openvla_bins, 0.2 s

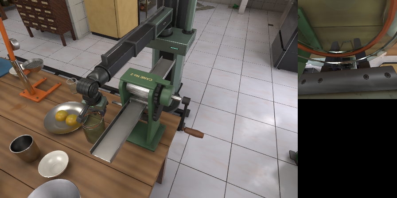R -233 60 863, 4 57 82, -97 -18 17, 28. Base. Camera 755, 2 -72 -70

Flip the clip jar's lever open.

129 123 127 145 130 125 0 128 128 128
